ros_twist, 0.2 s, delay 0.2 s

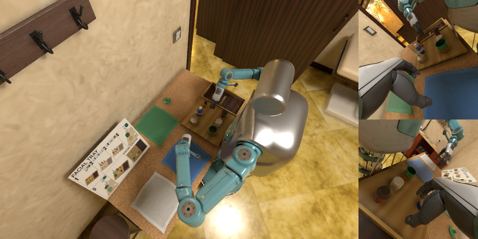R 298 -187 128, 0 1 -100, 6 100 1, 66, tips 15 7 125, 21 87 125, 4 88 125. L 329 200 163, 1 0 -100, -35 94 0, 70, tips 15 -4 125, 21 -89 126, 4 -90 125. Base. Camera 198 559 1223, 21 -41 -89, -88 -48 1

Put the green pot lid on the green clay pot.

right_twist: {linear: {x: 0.113, y: -0.154, z: 0.002}, angular: {x: -0.02, y: -0.03, z: -0.56}}
right_gripper: {position: 0.066}
right_thumb: {thumb_x: 0.000, thumb_y: 0.000, thumb_z: 0.000}
right_index: {index_x: 0.000, index_y: 0.000, index_z: 0.000}
right_middle: {middle_x: 0.000, middle_y: 0.000, middle_z: 0.000}
left_twist: {linear: {x: 0.000, y: 0.000, z: 0.000}, angular: {x: 0.00, y: 0.00, z: 0.00}}
left_gripper: {position: 0.070}
left_thumb: {thumb_x: 0.000, thumb_y: 0.000, thumb_z: 0.000}
left_index: {index_x: 0.000, index_y: 0.000, index_z: 0.000}
left_middle: {middle_x: 0.000, middle_y: 0.000, middle_z: 0.000}
cmd_vel: {linear: {x: 0.000, y: 0.000}, angular: {z: 0.00}}
